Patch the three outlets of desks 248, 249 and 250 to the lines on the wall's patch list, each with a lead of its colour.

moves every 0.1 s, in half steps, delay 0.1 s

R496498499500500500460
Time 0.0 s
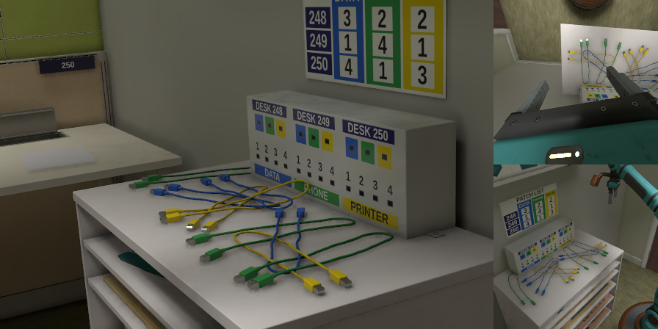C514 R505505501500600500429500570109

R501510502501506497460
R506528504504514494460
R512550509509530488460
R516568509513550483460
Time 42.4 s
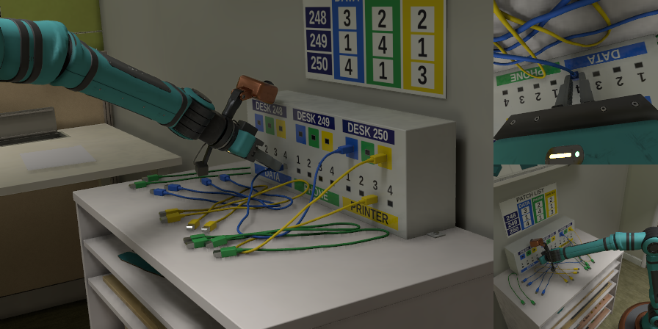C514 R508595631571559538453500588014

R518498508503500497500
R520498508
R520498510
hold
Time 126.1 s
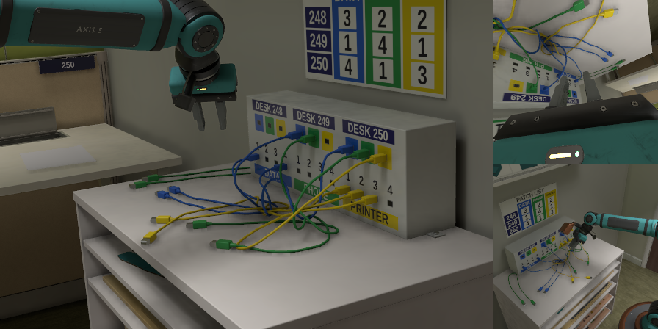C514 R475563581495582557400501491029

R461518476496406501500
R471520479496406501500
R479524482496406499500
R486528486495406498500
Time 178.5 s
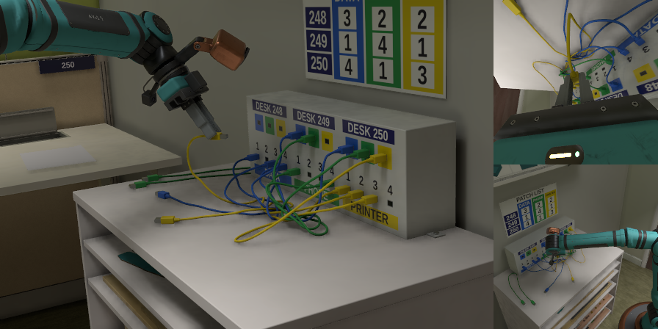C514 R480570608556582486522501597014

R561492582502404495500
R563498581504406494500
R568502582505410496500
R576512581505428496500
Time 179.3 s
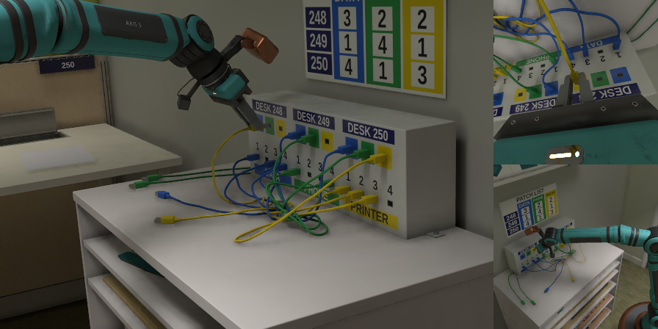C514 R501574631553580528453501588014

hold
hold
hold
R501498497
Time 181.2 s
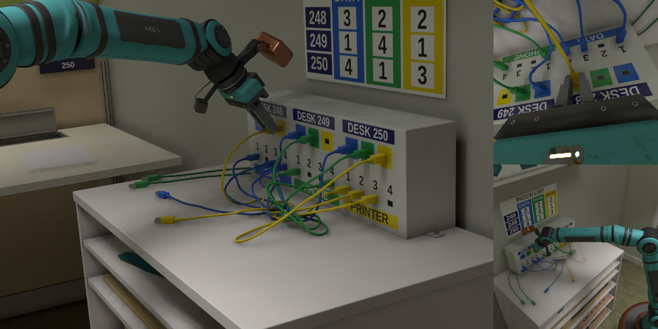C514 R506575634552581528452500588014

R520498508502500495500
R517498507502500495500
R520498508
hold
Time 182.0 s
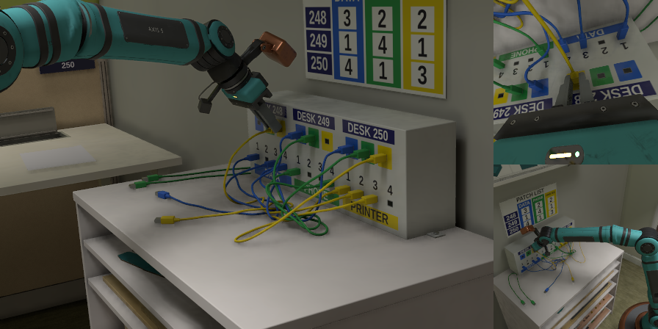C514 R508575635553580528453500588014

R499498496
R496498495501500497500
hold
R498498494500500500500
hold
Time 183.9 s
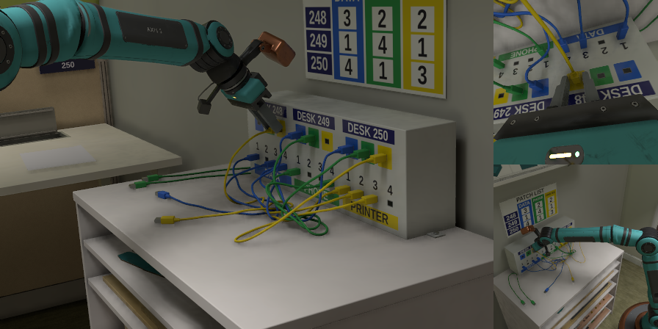C514 R507575635554579529452500588026

R429438449500474500500
R422446443500452500500
R426462442500434500500
R436482447500420500500
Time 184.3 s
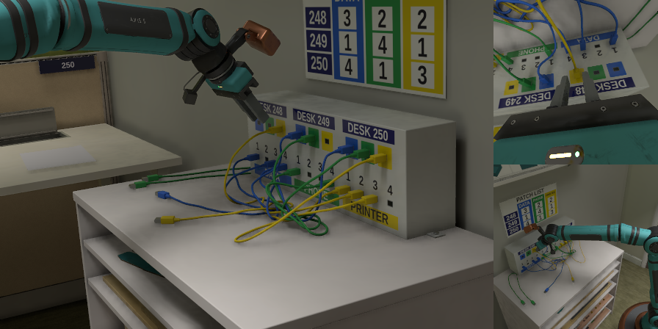C514 R496566627547579538437501578026

R444496450503414501500
R447504453503410501500
R446512451503410501500
R446518451503410501500
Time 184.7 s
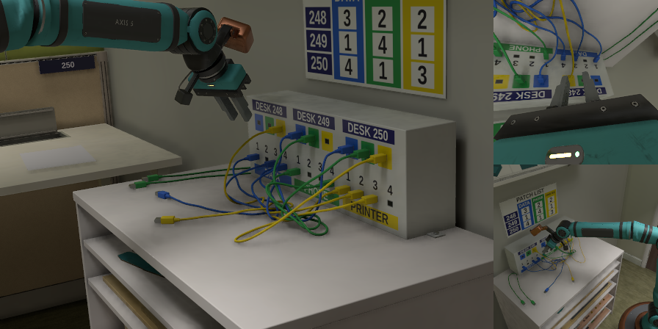C514 R488567620526580555410501543026

R446522449503410501500
R447526447503410501500
R446530445503408501500
R446532445501408502500
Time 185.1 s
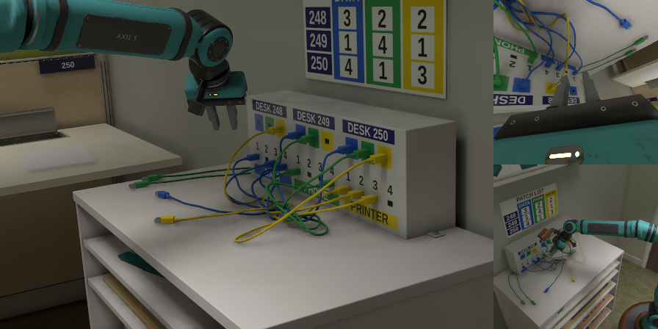C514 R481570614503579561400501504026

R447534442501408502500
R448538444501410502500
R450540444501410502500
R450542444499410503500
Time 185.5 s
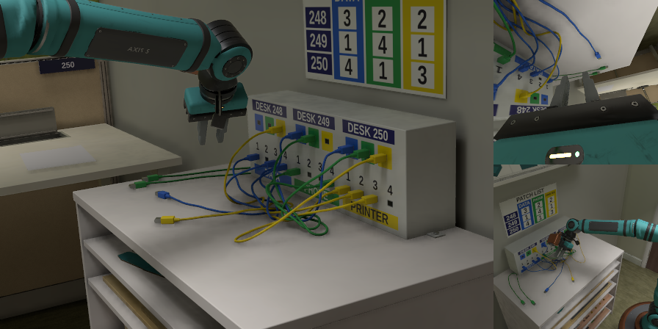C514 R473575606476579556409501459026

R452542445499408503500
R453542447499408503500
R456544450499408503500
R459546451499410503500
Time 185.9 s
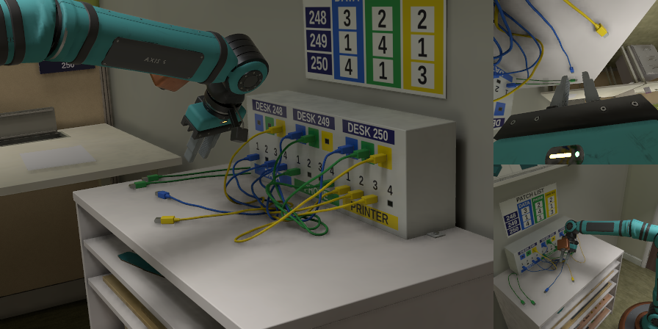C514 R465583597451579537442501419026

R458550454499412503500
R458558455497424503500
R458568460496440501500
R463568469496462501500
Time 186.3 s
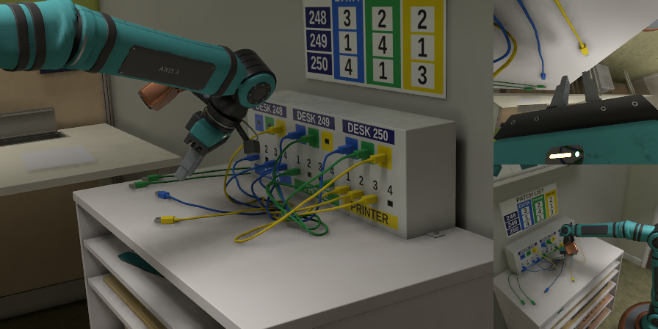C514 R460590591440579516475501403026

R469562479498478501500
R479542488
hold
hold
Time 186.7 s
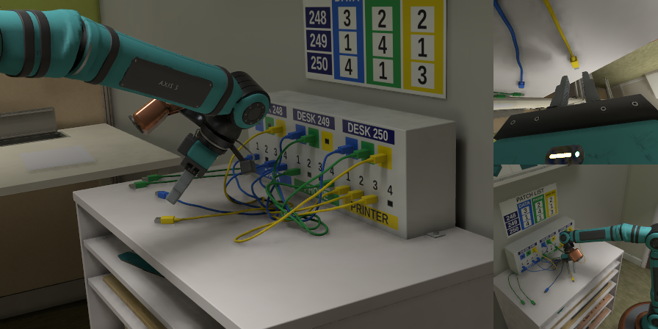C514 R455599588438578508488500401026

hold
hold
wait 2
R494514500
R489530500
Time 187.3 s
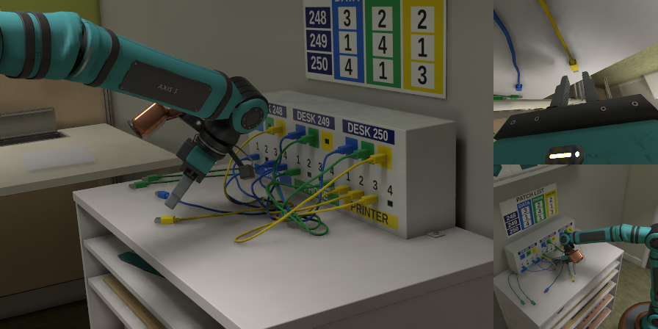C514 R455600588438578507488500401026

R487542500500498500500
R487542500
R491530499
R493518498
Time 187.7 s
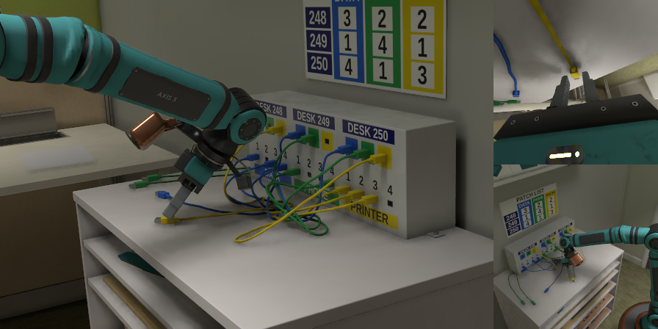C514 R454606588438578507489500401026

hold
R497502499
hold
R500500500500500500475
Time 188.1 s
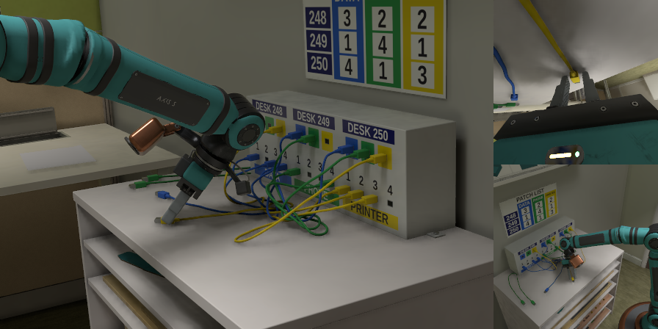C514 R453607588438578507489500401026

hold
hold
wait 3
R504474499
R512448498500502500500
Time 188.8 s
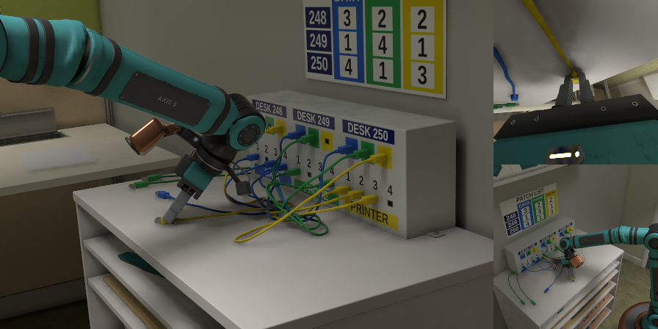C514 R453607588438578507489500401014

R526410497500514500500
R542386498501530502500
R551382499501552502500
R555390499503570501500
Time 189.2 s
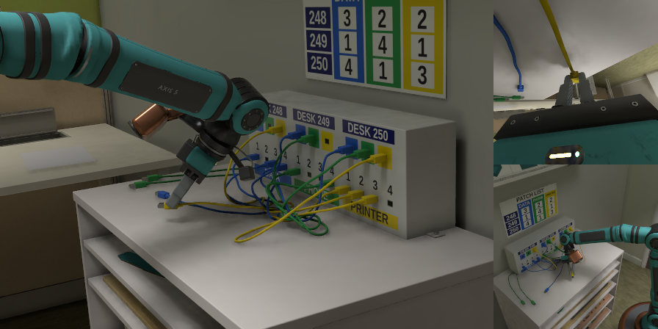C514 R459593588439578514478499403014

R556406501502582499500
R558418502502588499500
R560428502502590499500
R563436503503592501500
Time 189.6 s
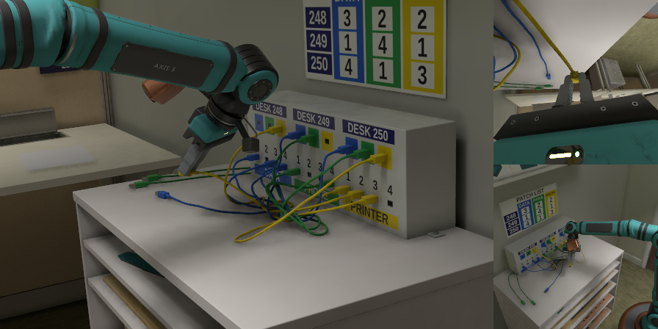C514 R466581589448578535444499417014

R566442502502592499500
R570446500502592499500
R572454499502592499500
R574458499502592499500
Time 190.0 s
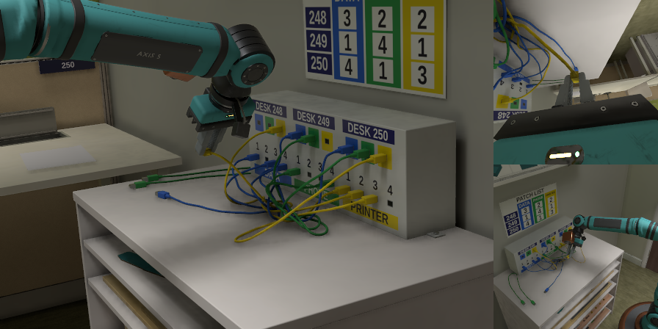C514 R477572589472578556410499457014

R577466500502592499500
R577470500501594497500
R578476499503594497500
R577482500503594497500
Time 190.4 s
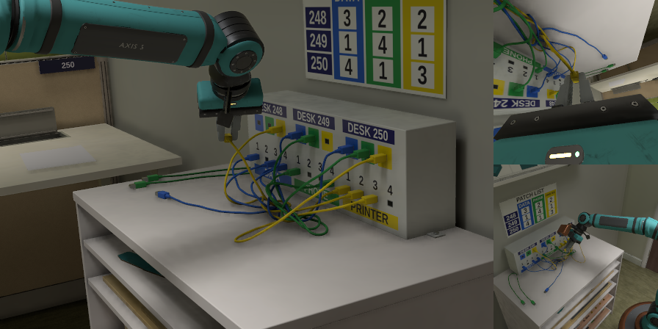C514 R489568589501578563400499503014

R577486500503592497500
R575492501501592497500
R573498501501590496500
R571504502501590496500
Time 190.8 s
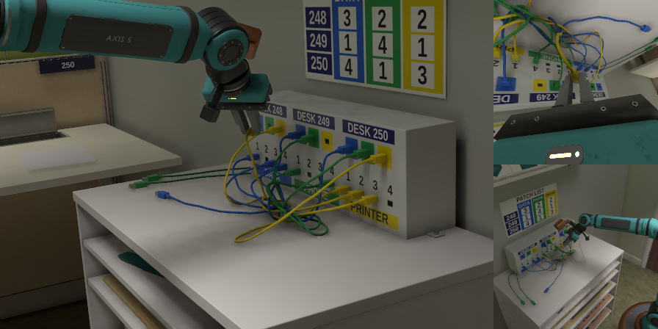C514 R499566589526577558410499543014

R574510505501588496500
R580516509501586496500
R586526516501570496500
R589534523501552496500
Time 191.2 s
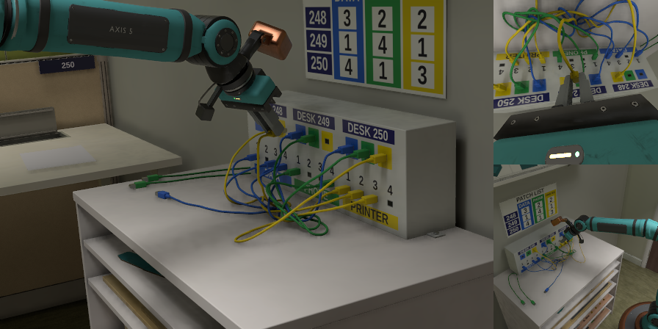C514 R510568589549577540438499578014

R582538526
R566532523
R541522515
R522510507500502500500
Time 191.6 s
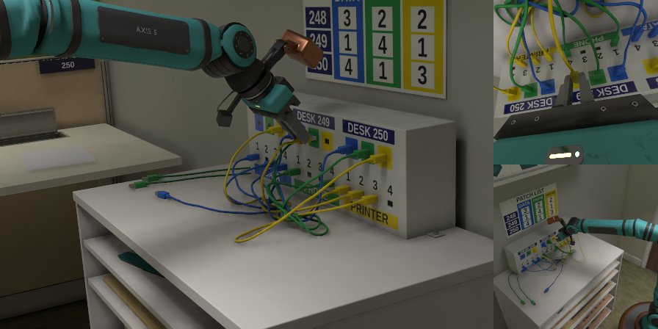C514 R522574593557576531452500588014

hold
hold
hold
hold
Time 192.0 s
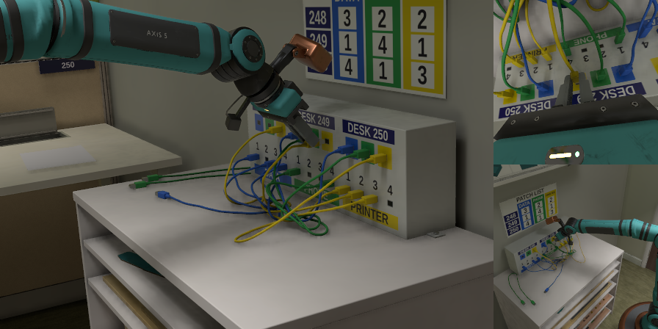C514 R524575594557577531453500588014

hold
R501498502
R504498505
R508498505
R511498507
R513498506
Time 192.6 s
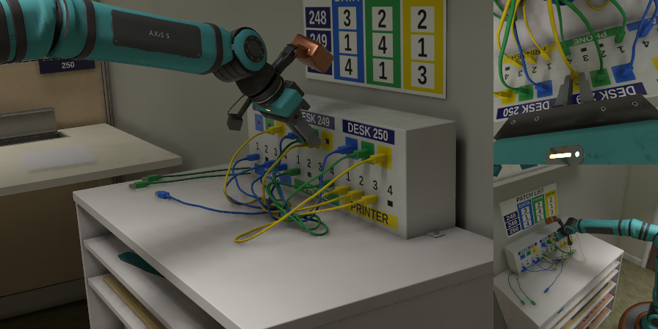C514 R526575595556577531453500588014

R513498506
R508498505499500498500
hold
R503496501
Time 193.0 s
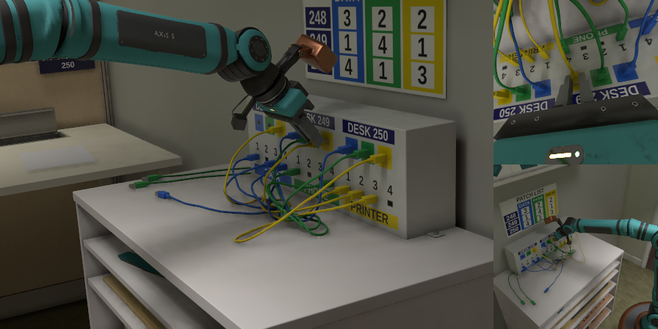C514 R527575595557577530453500588014

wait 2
R505496502
R510498505
R513498508503500497500
R516498509
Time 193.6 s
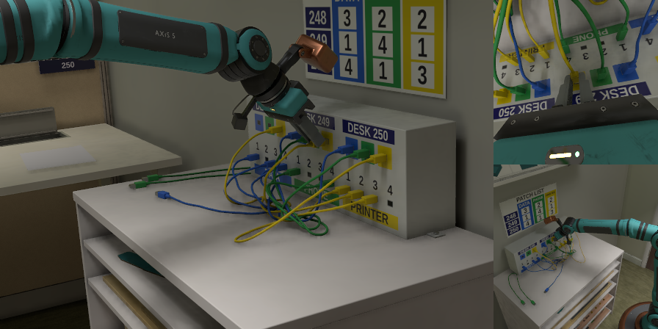C514 R528575596556577530453500588014

R516498509502500495500
R516498509
hold
R515498507
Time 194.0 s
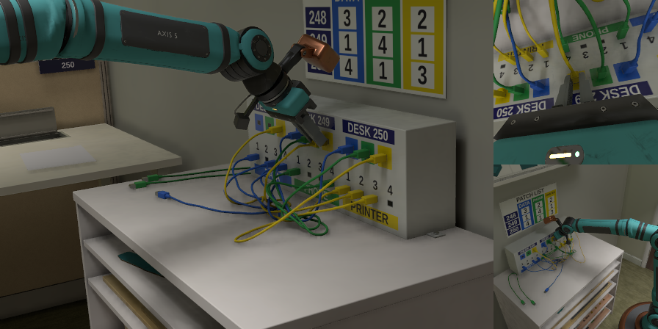C514 R528575596557577530453501588014

hold
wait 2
R502498499
R497498497501500497500
R495498498
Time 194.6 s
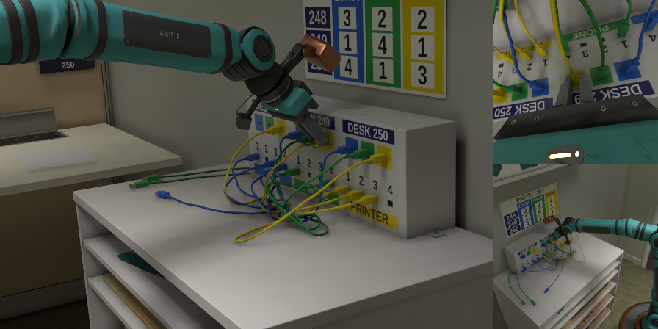C514 R529575597557576530453500588014

hold
hold
hold
hold
R497498497500500500512
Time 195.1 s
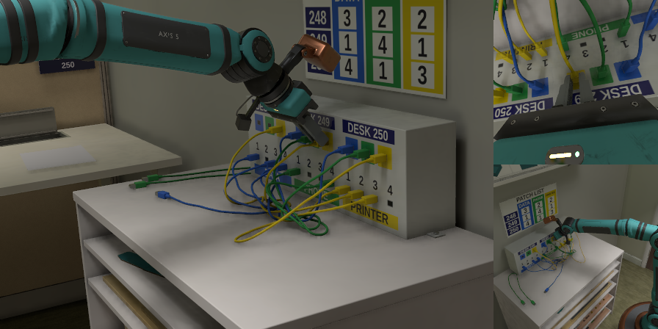C514 R529575597558576531453500588014

hold
hold
hold
R490488495
R475470490
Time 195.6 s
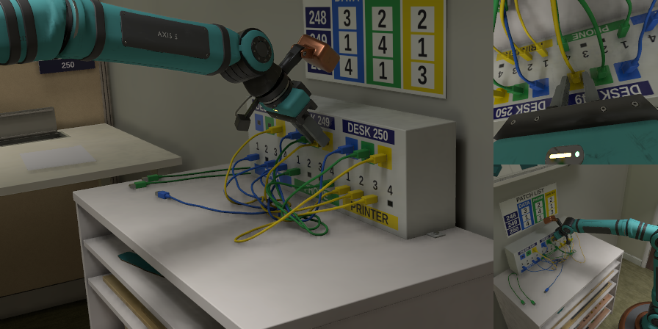C514 R528575596557576531453500588026

R447452487500492500500
R414438491500480500500
R390444501500460500500
R379460518500440500500
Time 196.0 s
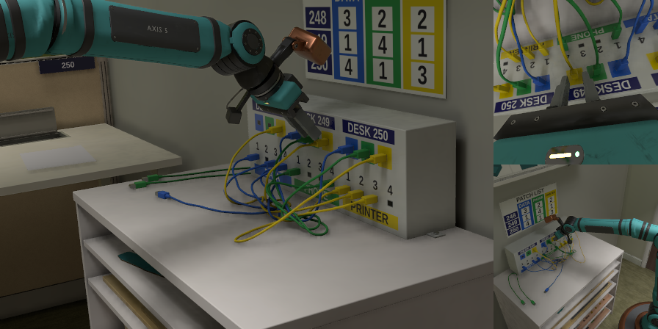C514 R521569595556576533449500586026

R377484531500424500500
R378504546501414502500
R377518553501410502500
R375528560501408502500
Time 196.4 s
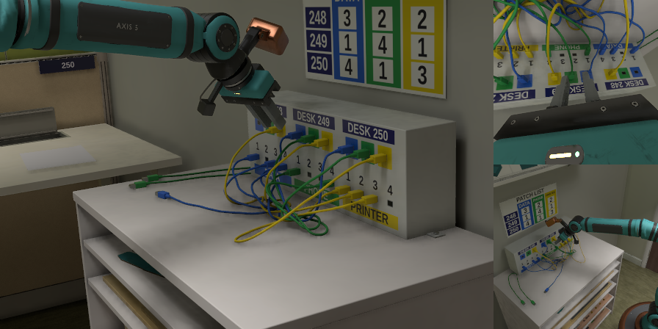C514 R501567601537577553418501557026

R374536564503410501500
R373544567503410501500
R374550569503410501500
R374552569501410502500
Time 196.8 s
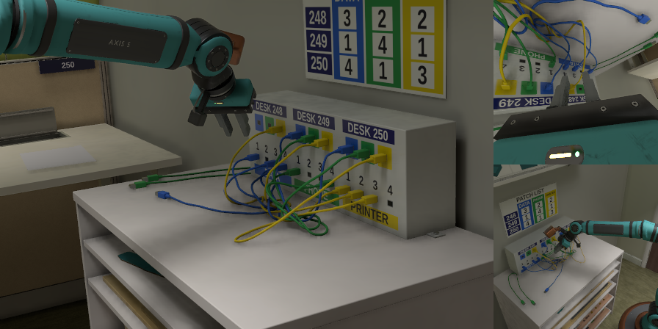C514 R485572609514577563402501520026

R376556568501410502500
R381558566501408502500
R387560564501408502500
R392564560501410502500
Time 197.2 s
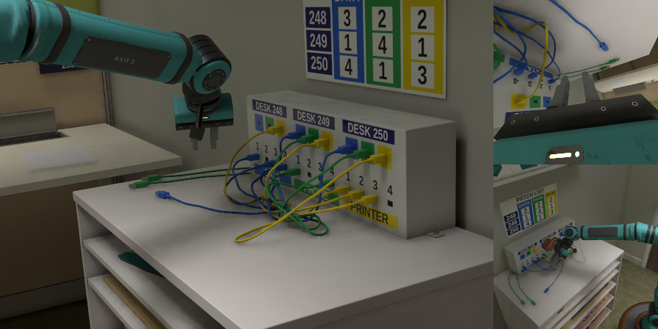C514 R465582621481577561405501469026

R401570557501420502500
R412576551499438503500
R430576542499458503500
R450568533
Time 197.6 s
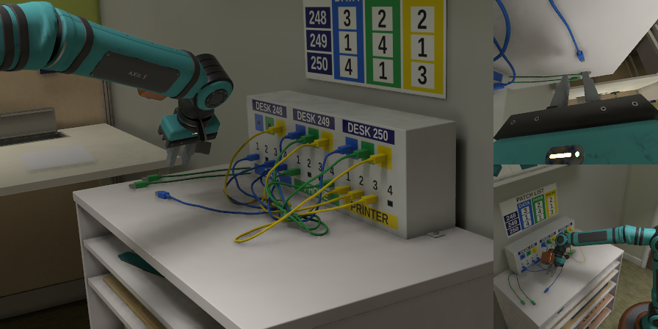C514 R452591628462577551420501439026

R469550520
R483530511
hold
hold
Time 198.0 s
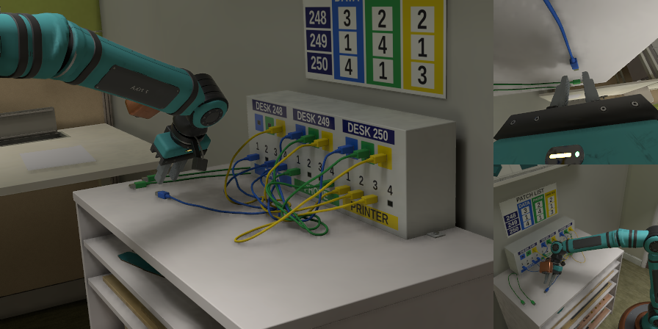C514 R447600632458577548425500434026

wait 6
R501496497
hold
hold
R498514501
R495530504499500498500
